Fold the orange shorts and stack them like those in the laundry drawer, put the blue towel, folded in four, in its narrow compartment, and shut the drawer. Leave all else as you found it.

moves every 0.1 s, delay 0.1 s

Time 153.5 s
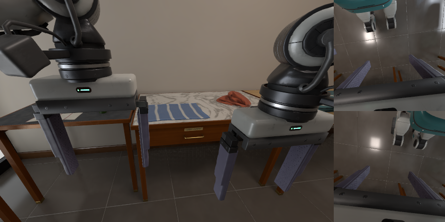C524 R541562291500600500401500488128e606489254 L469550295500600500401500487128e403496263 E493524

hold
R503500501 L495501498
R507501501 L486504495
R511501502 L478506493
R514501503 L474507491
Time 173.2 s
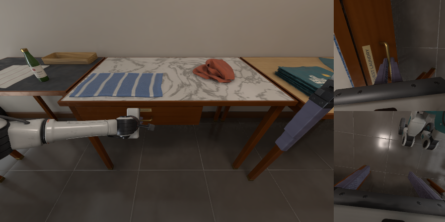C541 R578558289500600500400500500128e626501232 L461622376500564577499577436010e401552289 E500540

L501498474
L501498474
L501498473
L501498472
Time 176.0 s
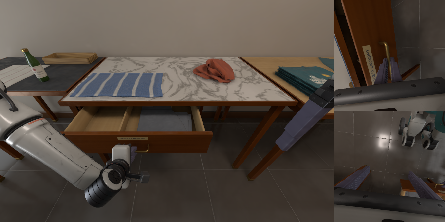C541 R578558289500600500400500500128e626501232 L461623329501563577499577437010e411527295 E500540

L501499487e507497502
L501498487e505499501
L501498487e505498501
L501498487e505498501
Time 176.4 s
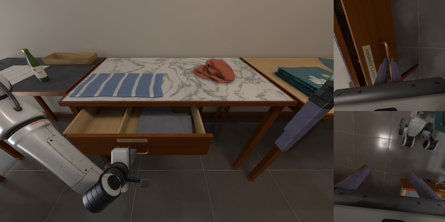C541 R578558289500600500400500500128e626501232 L461623326501563577499577437010e413526295 E500540

L501498487e505499501
L501498487e505500501
L501498488e506500501
L501498488e506500501
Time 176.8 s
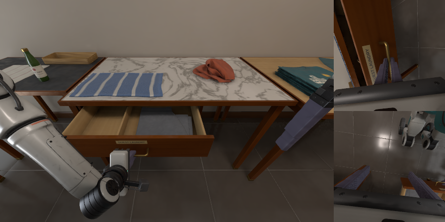C541 R578557289500600500400500500128e626501232 L461622324500563577499577437010e414525295 E500540

L501498487e506500501
L501498486e506500501
L501498487e506500501
L501498487e505501501
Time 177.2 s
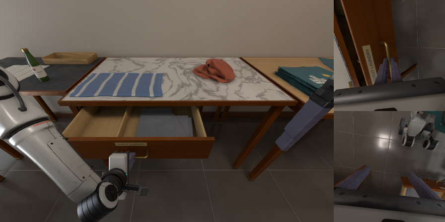C541 R578558289500600500400500500128e626501232 L461622321500563577499577437010e416525296 E500540

L501498487e505501501
L502499487
L502499487
L502499487
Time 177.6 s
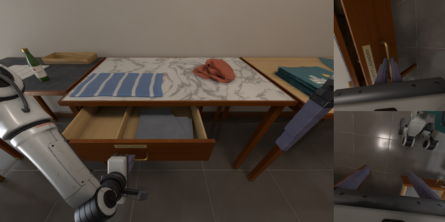C541 R578558289500600500400500500128e626501232 L461622319500563577499577437010e418526297 E500540

L502499487
L502498487
L502498487
L502498487
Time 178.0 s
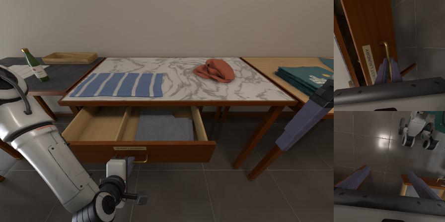C541 R578558289500600500400500500128e626501232 L461622317500563577499577437010e418527297 E500540

L502498487
L502498487e506500502
L502498487
L502498487
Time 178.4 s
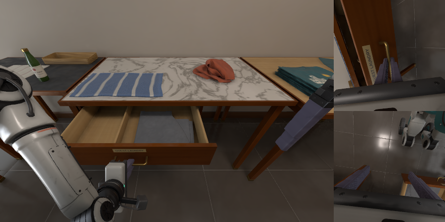C541 R578558289500600500400500500128e626501232 L462622314500563577499577437010e420528297 E500540

L502498487
L502498487
L502498487
L502498487
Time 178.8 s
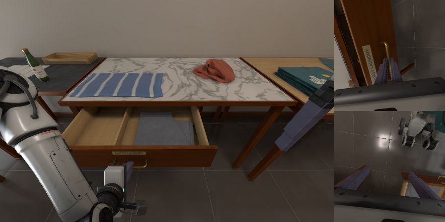C541 R578558289500600500400500500128e626501232 L461623312500563577499577437010e421529298 E500540

L502498487
L502498487499500500500
L502498487
L502498487
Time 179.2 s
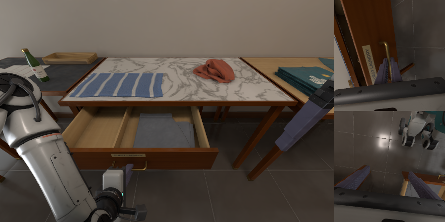C541 R578558289500600500400500500128e626501232 L461623309500563577499577437010e422531298 E500540

L502498487
L503498487e506503502
L503498487e507503502
Le506502501
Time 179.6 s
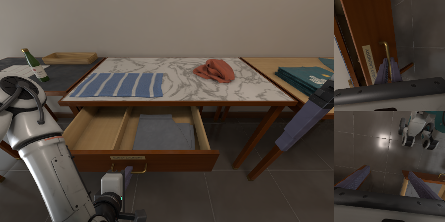C541 R578558289500600500400500500128e626501232 L462623307500563577499577437010e423533298 E500540

hold
hold
hold
R494501506
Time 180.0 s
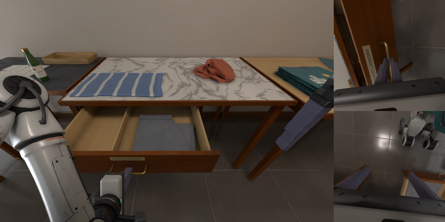C541 R578557289500600500400500500128e626501232 L461622306500563577499577437010e424532299 E500540

R486503512
R481504516
R479504519
R477504522
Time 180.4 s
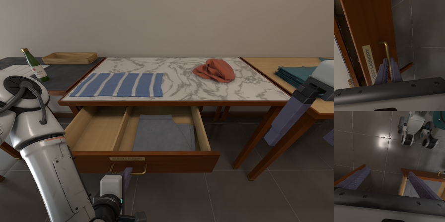C541 R572559294500600500400500500128e622495237 L461622306499563577499577437010e424533299 E500540

R474504524
R471505526
R470506527e477493533
R469506529e481504538
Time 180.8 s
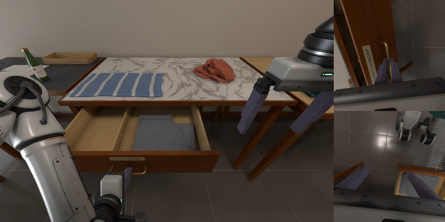C541 R561561305501600499400501500128e611487249 L461622306499563577499577437010e424533299 E500540

R468506530e482513541
R467506530e478513539
R468506529e474509534
R475504523e482514528
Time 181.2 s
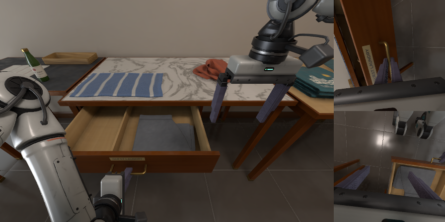C541 R547564318500600499400500500128e601490267 L461622306499563577499577437010e424533299 E500540

R483502516e494525525
R487502512501499500500e500540528
R490502511e500545526
R495502507501500501500e501533516
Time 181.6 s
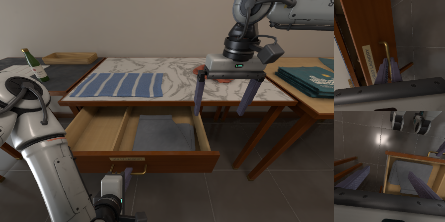C541 R538565326501600500400501500128e596501279 L461623306499563577499577437010e424533299 E500540

Re501514506
R500499499
hold
hold
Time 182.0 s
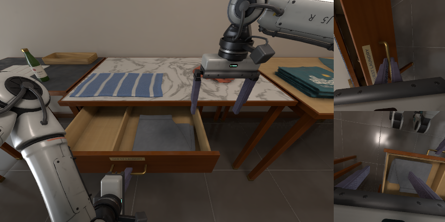C541 R536566328500600500400500500128e596510284 L461622306499564577499577436010e424533299 E500540

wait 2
R500499498
hold
R501499499
hold
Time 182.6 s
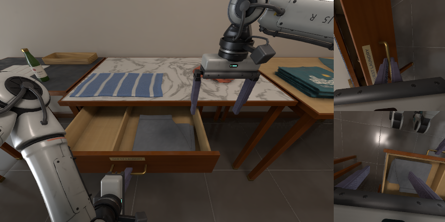C541 R536566328500600500400500500128e597510283 L461622306499564577499577436010e424533299 E500540

hold
R506498495e505494494 L503498499
R513497491e511490488 L503498505
R518497488e515489484 L502498512
